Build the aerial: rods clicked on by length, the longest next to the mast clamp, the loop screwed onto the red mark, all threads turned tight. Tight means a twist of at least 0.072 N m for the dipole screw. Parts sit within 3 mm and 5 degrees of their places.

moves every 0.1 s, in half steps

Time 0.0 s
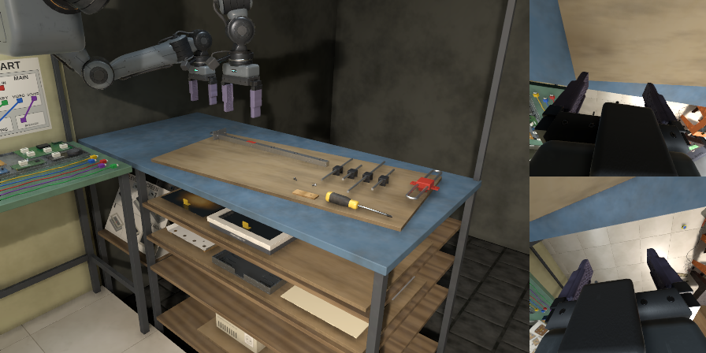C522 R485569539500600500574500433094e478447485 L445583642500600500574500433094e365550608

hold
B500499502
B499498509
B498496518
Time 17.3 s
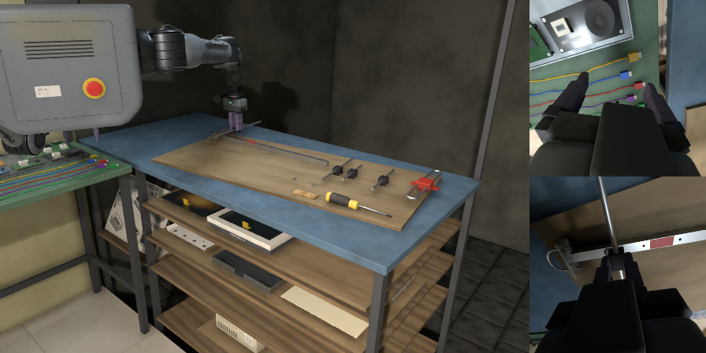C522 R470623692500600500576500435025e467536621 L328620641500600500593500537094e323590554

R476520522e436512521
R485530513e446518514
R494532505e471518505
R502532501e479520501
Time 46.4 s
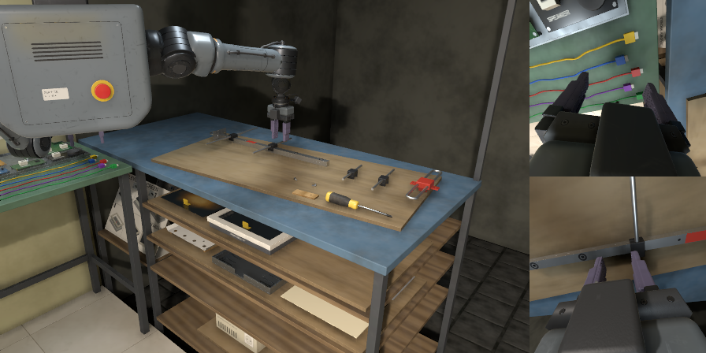C522 R519622651500600500424500565045e516539580 L337620633500600500593500537094e333590546

B449474498
B445472498
B444472498
R501500498 B446473498
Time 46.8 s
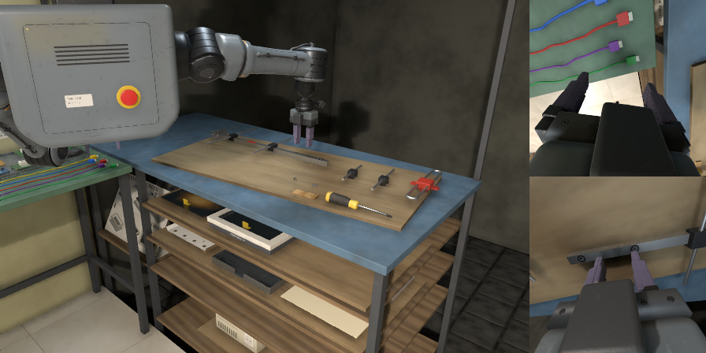C522 R540622632500600500424500565045e537539561 L358620615500600500593500536094e353590528

B451475499
B458479499
B467483499
B476488499
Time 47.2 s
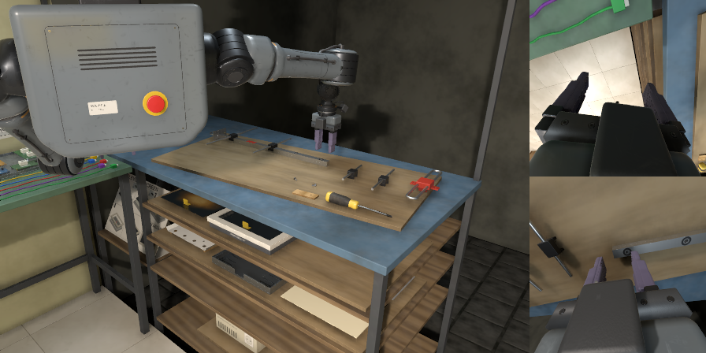C522 R557622616500600500424500566045e553539546 L375621601500600500593500536094e369590514

B487494499
hold
hold
hold
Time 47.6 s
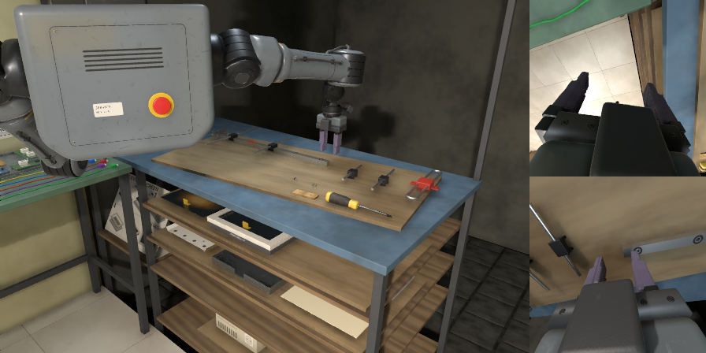C522 R560622614499600500425500566045e556539544 L378620598500600500593500535094e372590512

hold
hold
hold
hold
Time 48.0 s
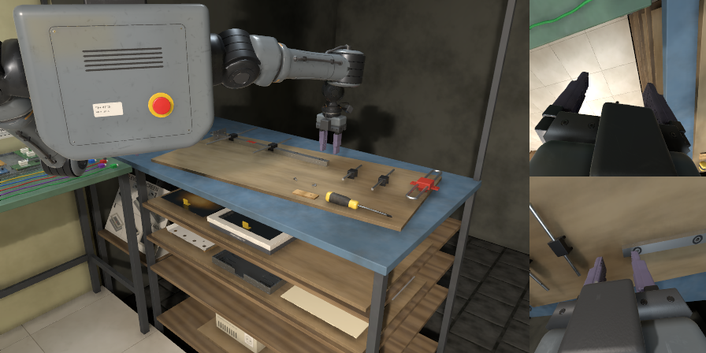C522 R560622614500600500425500566045e556539544 L377620599500600500593500535094e372590512

R514500485
R532500469500498500500
R551498451500496500500
R563498435500494500500
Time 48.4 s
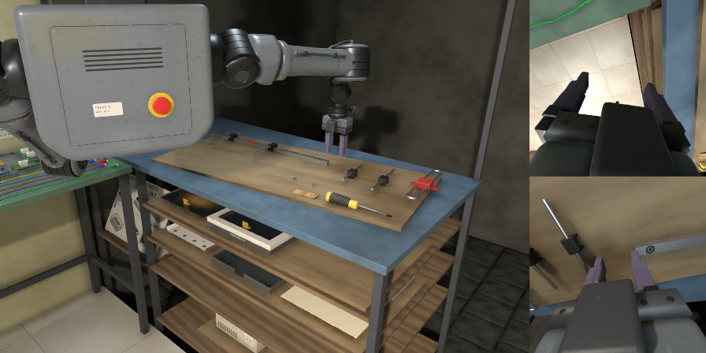C522 R566622608500600500424500565045e560533538 L377620599500600500593500535094e372590512

R572498426500494500500
R573498425500494500500
R573498425500494500500
R572498426500494500500
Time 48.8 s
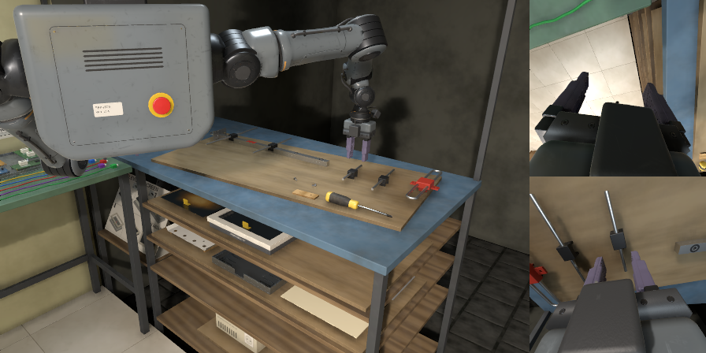C522 R582622591500600500421500561045e564517528 L377620599500600500593500535094e372590512

R572498426500494500500
R569498430500496500500
R554498446500496500500
R536498462
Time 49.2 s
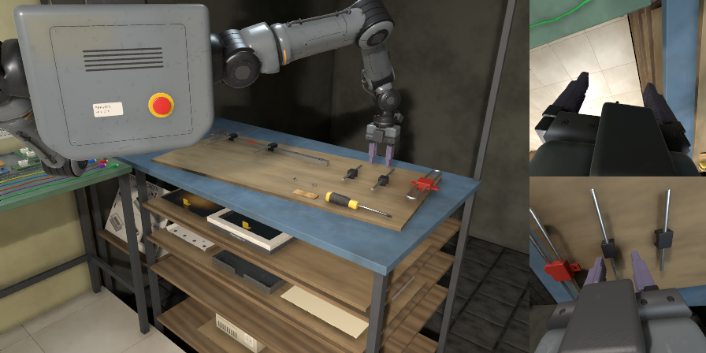C522 R596621578500600499419500558045e564509523 L377620599500600500593500535094e372590512

R517500481
hold
hold
hold
hold
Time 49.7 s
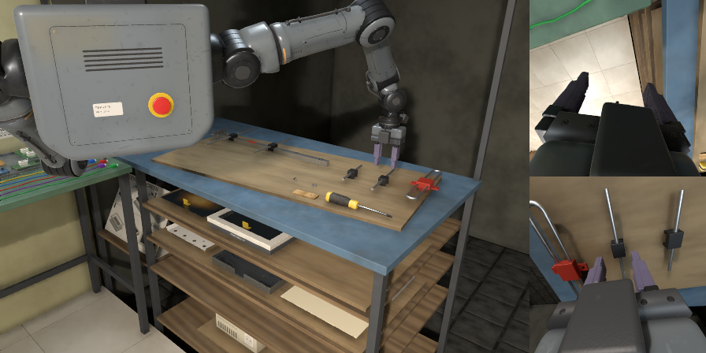C522 R599621574500600500418500558045e564508522 L377620599500600500593500535094e372590512

R502514501
R500528503
R499540502
R500546500
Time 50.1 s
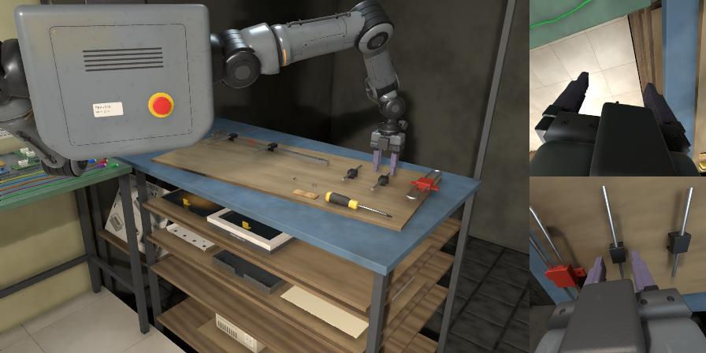C522 R599628575500600499418500558045e565512524 L377620599500600500593500535094e372590512

R500538500
R500524500503500500500
R500512500
hold
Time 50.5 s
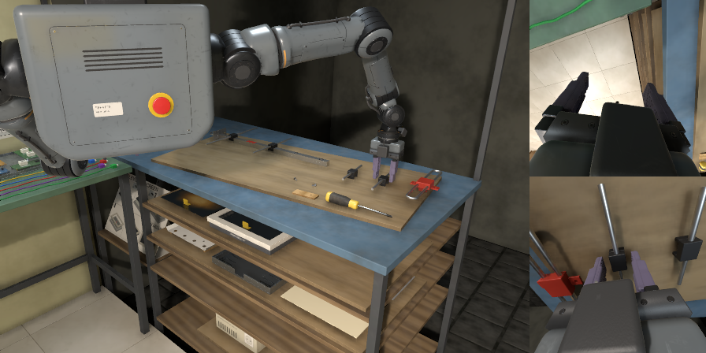C522 R599633575500600501418500558045e565515525 L377620599500600500593500535094e372590512

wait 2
R500500500500500500460
R500500500500500500460
R500500500500500500460
R500500500500500500460
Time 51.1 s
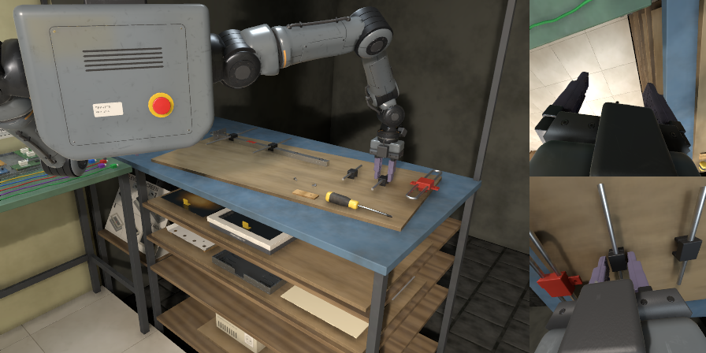C522 R599633575500600501418500558026e565515525 L377620599500600500593500535094e372590512

hold
hold
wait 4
R500486500
R500470500e503488487
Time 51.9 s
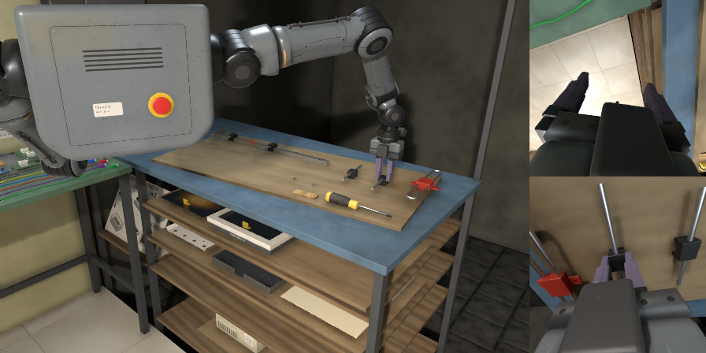C522 R599632575500600501418500558025e565514525 L377620599500600500593500535094e372590512

R498454506e501480486
R487448513
R466460534497502500500
R445480556
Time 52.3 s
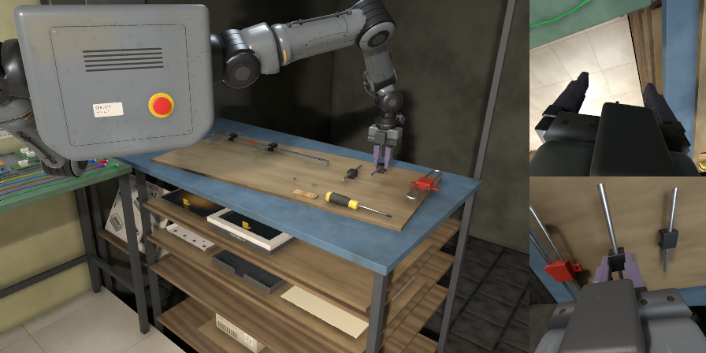C522 R596622578500600500419500558025e565510523 L378620599500600500594500535094e372590512

R429496569500502500500
R426500574500504500500
R426500574500504500500
R427500575
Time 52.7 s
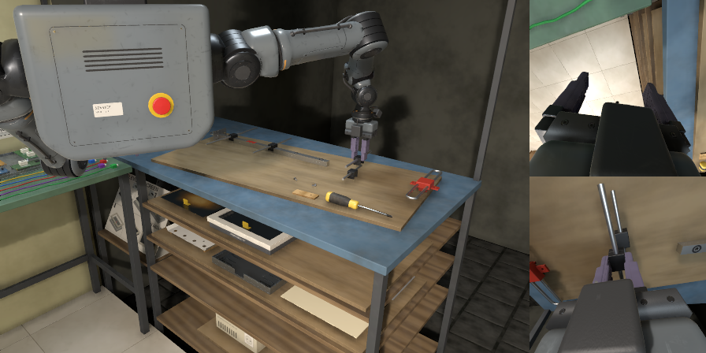C522 R579621594500600500420500560025e564519529 L377620599500600500593500535094e372590512

R427502575500502500500
R427502572500504500500
R437502562
R448502551500502500500e472548546
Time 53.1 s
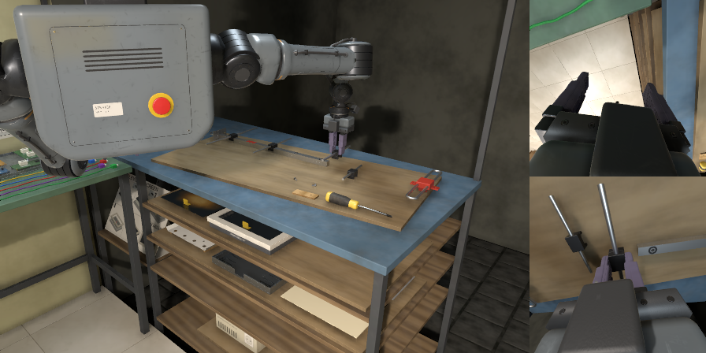C522 R564621610500600500421500562025e559535539 L377620599500600500593500535094e372590512

R455502546e471526544
R452500549500502500500e468508551
R447500553e463502555
R442498559500502500500e456500554
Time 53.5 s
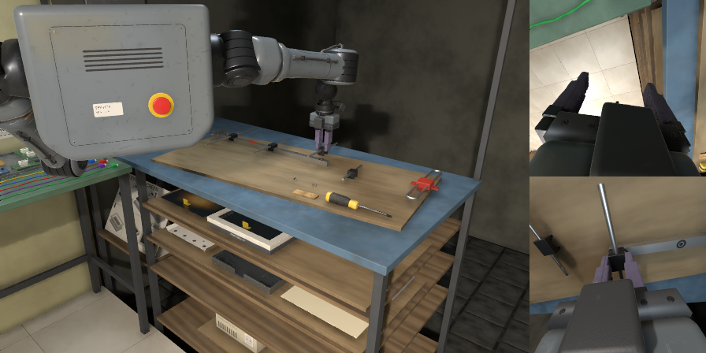C522 R553621620500600500422500563025e552539550 L377620599500600500593500535094e372590512

R437500565500502500500e444500563
R434498570e434496566
R443498557501502498500
R461498538
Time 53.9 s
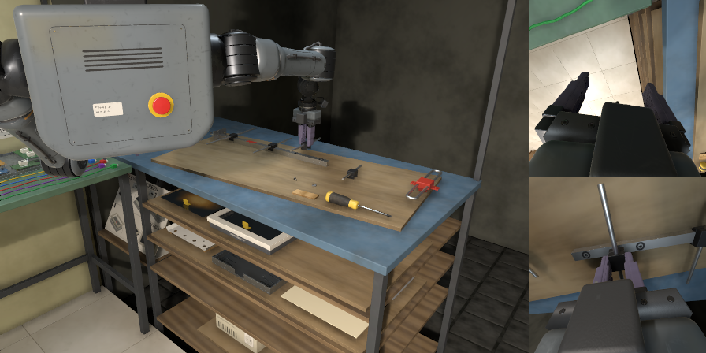C522 R539621634500600500423500564025e538538564 L377620599500600500593500536094e372590512

R482502517500502500500
hold
hold
hold
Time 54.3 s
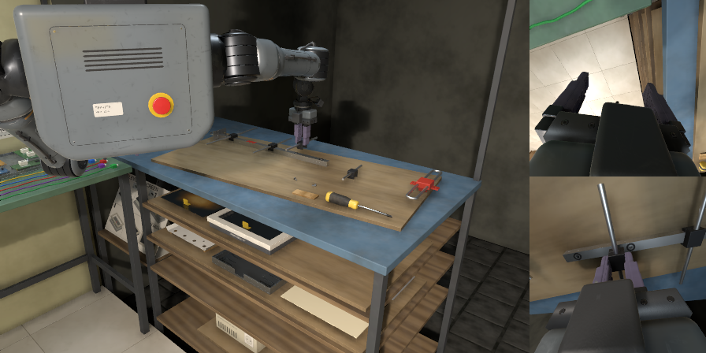C522 R537621636500600500424500564025e535539566 L377620599500600500593500535094e372590512

R491502508
R481504515
R475512519e473500519
R478522519e469500521
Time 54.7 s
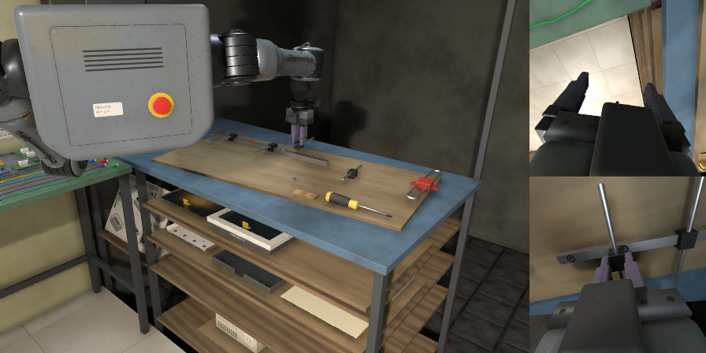C522 R534623639500600500424500564025e531539569 L377620599500600500593500535094e372590512

R487530513
R496534505
R501534498
R500528500
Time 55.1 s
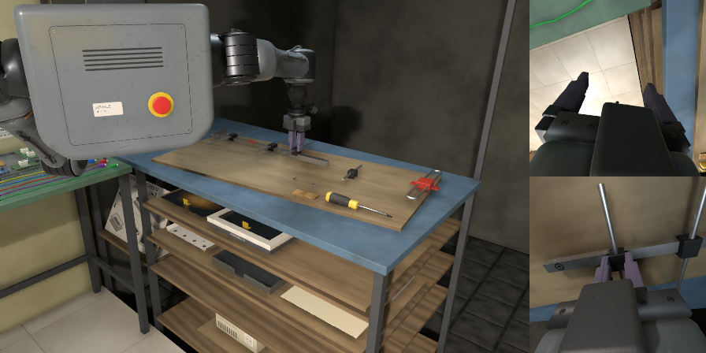C522 R532630641500600500423500564025e527541571 L377620599500600500593500535094e372590512

R500522500
R500520500
R501520498
hold
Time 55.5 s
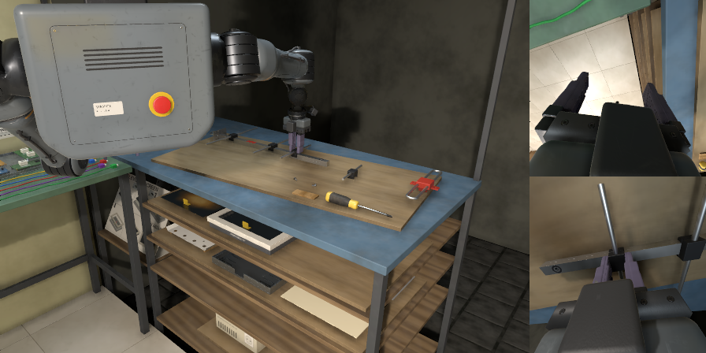C522 R532631641500600500423500564025e526542571 L378620599500600500593500535094e372590512

R501512498
R501504498e506494499
R500498500e506488499
R500492500
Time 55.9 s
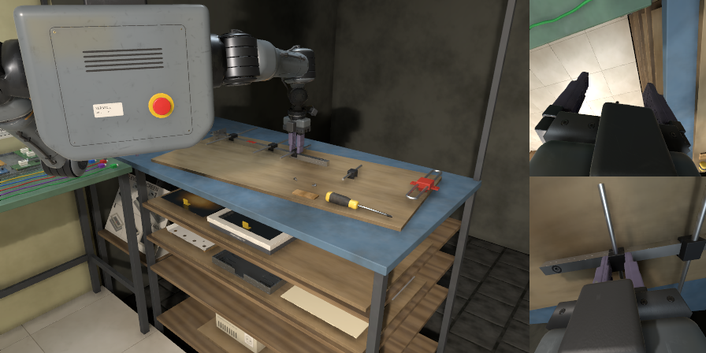C522 R532631641500600500423500564025e527541571 L377620599500600500593500535094e372590512

R500490500
hold
hold
hold
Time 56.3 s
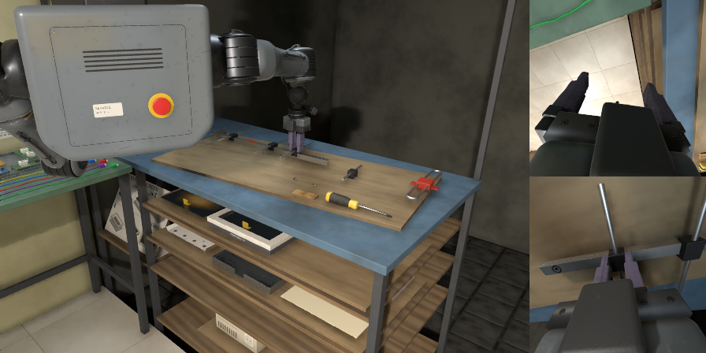C522 R532630640501600499424501564025e527540571 L377620599500600500593500535094e372590512

R499488502
R500478503
R500472503
R502476501e514480495
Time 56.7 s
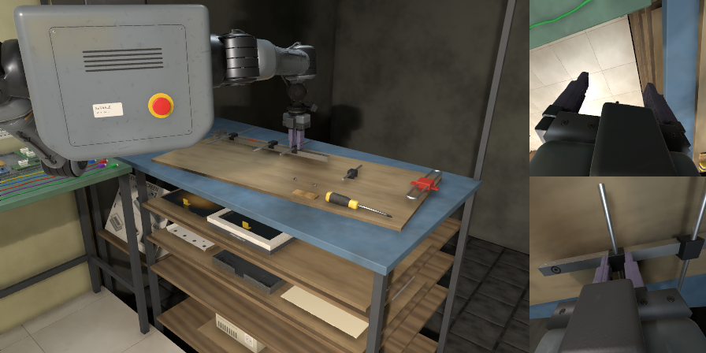C522 R532626640501600499424502564025e528538571 L377620599500600500593500535094e372590512

R500484503
R499492502
R499496502504500505500
hold
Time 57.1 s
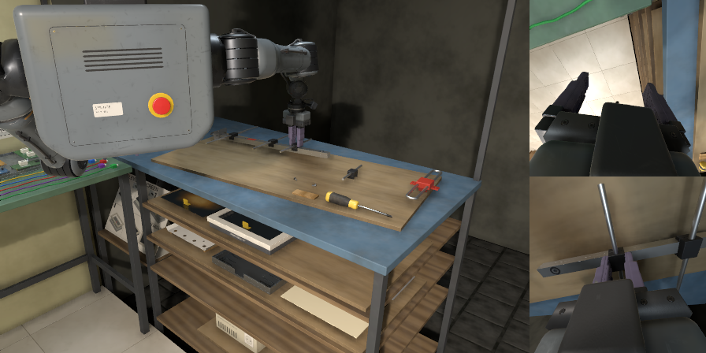C522 R532624640501600499424501564025e529536571 L377620599500600500593500535094e372590512

hold
hold
hold
R499498504
hold
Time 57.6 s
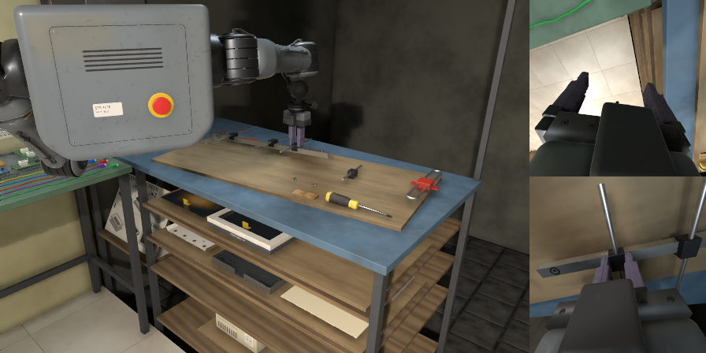C522 R532624640500600500423500564025e529536571 L377620599500600500593500535094e372590512

R499498504
hold
hold
R500512503503500502500
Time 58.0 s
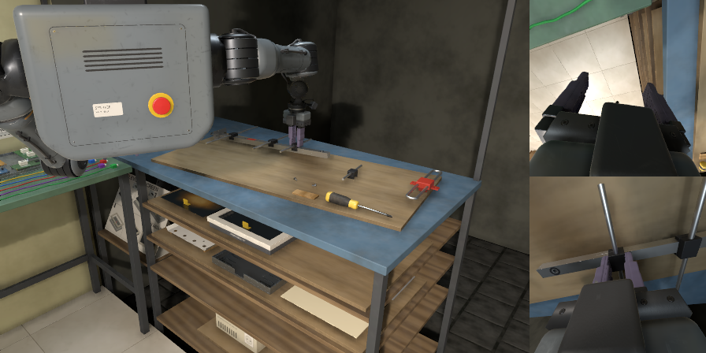C522 R532624641500600500423500564025e528536571 L377620599500600500593500535094e372590512

R500526503e499506502
R500532500e494508505
R500530500e490512507
R501524498e490512507
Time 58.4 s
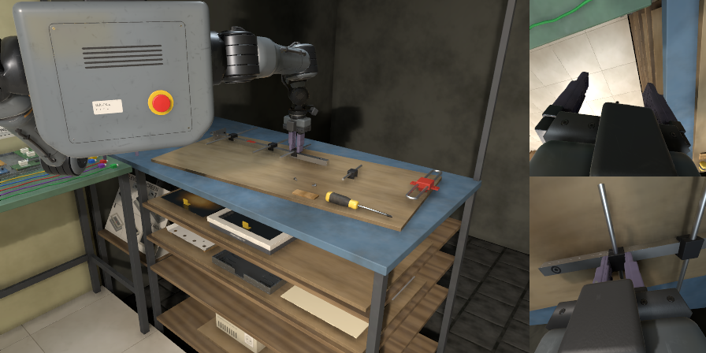C522 R532631641498600501423498564025e527539571 L377620599500600500593500535094e372589512

R501516498e488508506 Le498508503
R501512498
R501504498
R501502498
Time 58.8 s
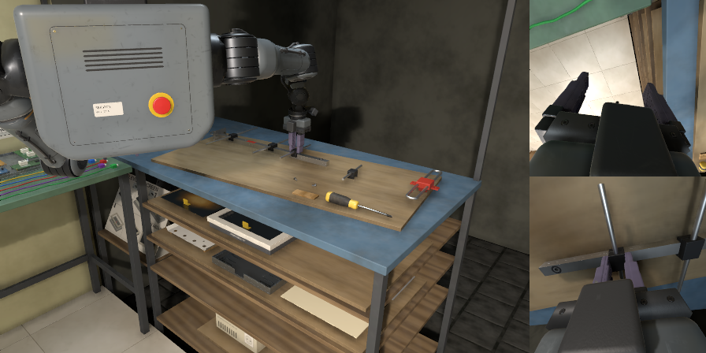C522 R532631641499600501423499564025e527539571 L377620599500600500593500535094e371590512

hold
hold
R500504500500500497520
hold
hold
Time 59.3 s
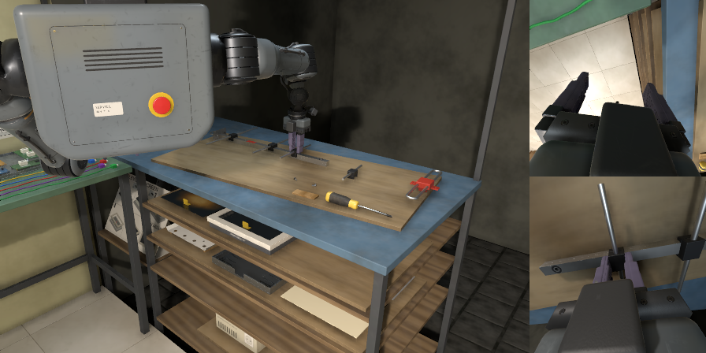C522 R532631641499600501423499564029e527539571 L377620599500600500593500535094e371590512

hold
R500500500
hold
hold
hold
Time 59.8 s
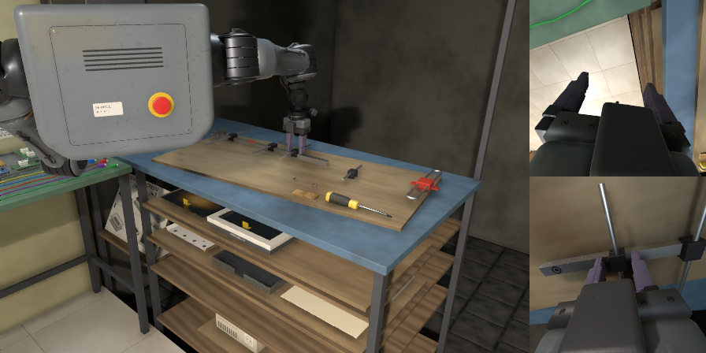C522 R532631641500600501423500564045e527539571 L377620599500600500593500535094e371590512

hold
hold
hold
R501500498
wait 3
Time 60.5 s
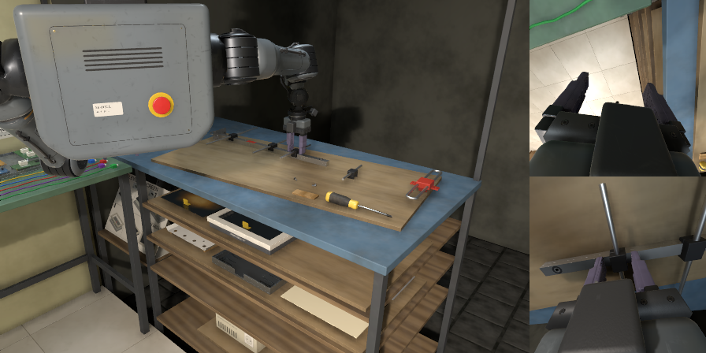C522 R532631641500600501423500564045e528539571 L377620599500600500593500535094e371590512

R498486499
R501470498
R510458490
R524456475e545468474
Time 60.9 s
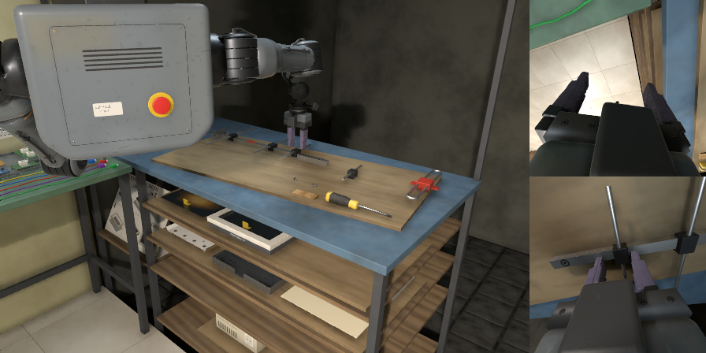C522 R533624639500600501423499564045e531536569 L377620599500600500593500535094e371590512

R543472450499498502500e566470457
R559490429497496500500
R568498421498496499500
R568498421500496500500
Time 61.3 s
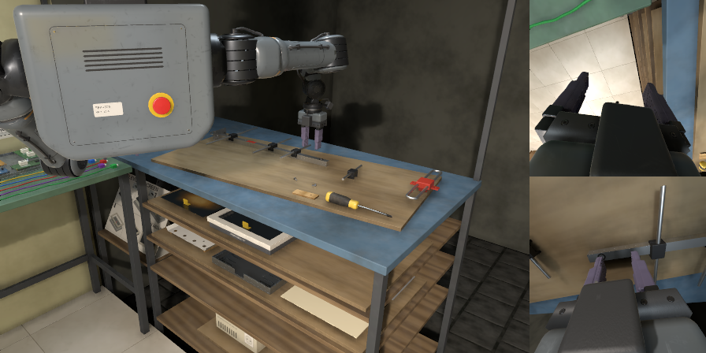C522 R545621626500600500422500563045e547531557 L377620599500600500594500535094e371590512

R570500422
R570500422500496500500
R568500421500496500500
R568500421499496502500
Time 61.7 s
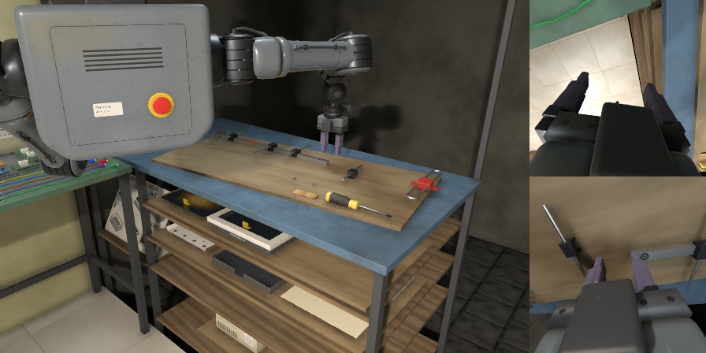C522 R562621607500600500420500560045e559530539 L377620599500600500593500535094e371590512

R568500421499496502500
R564500426500496500500
R552500442
R535500461
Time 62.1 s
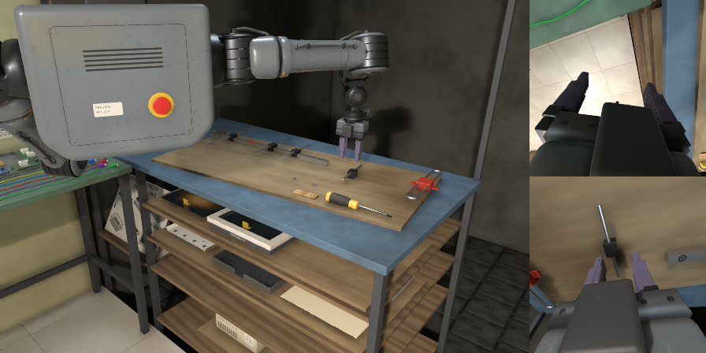C522 R575621592500600500419500558045e566528525 L378620599500600500593500535094e371590512

R516500482
hold
R500500500
hold
R500502500
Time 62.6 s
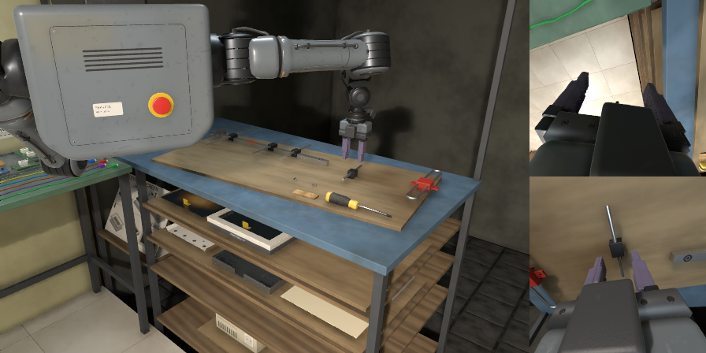C522 R576621591500600500419500558045e566527523 L377620599500600500593500535094e371590512

R501512498
R501526498
R501540498
R501546498
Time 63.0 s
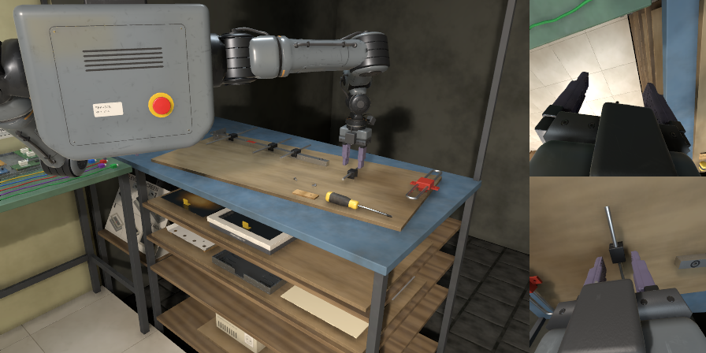C522 R577628591500600500419500558045e566528524 L377620599500600500593500535094e371590512

R501536498
R500522500
R500512500
hold
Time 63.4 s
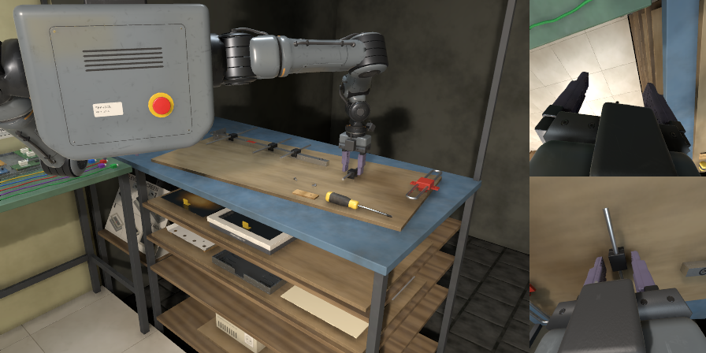C522 R577633590500600500419500558045e565529526 L377620599500600500593500535094e371590512

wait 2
R500498500500500500460
R500500500500500500460
R500500500500500500460
hold
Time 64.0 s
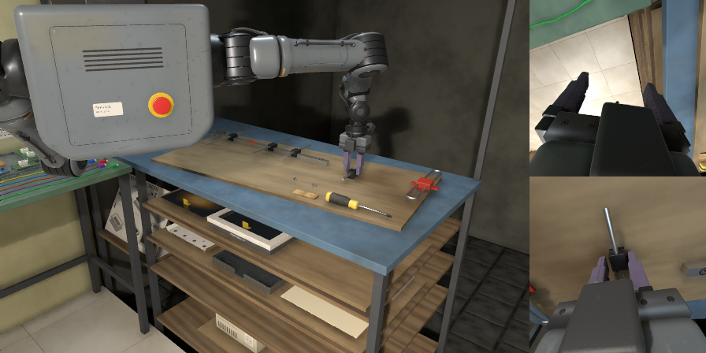C522 R577633590500600500419500558028e565529526 L377620599500600500593500535094e371590512

R500500500500500500465
hold
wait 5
R500490500
R500476500
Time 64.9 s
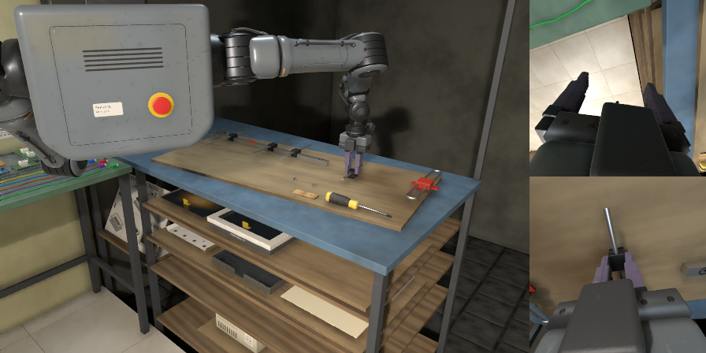C522 R577632590500600500419500558025e565528526 L377620599500600500593500535094e371590512

R498460503
R494450508
R482458527
R471474548500504500500
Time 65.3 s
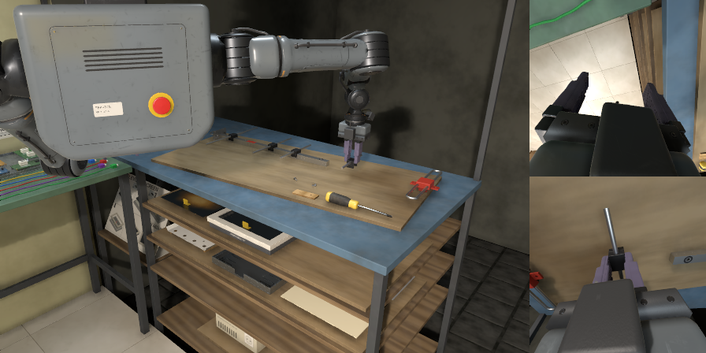C522 R575623593500600500419500558025e566528525 L378620599500600500594500535094e371590512

R457490566500506500500
R450498575500506500500
R450500578498506499500
R454500573498506499500
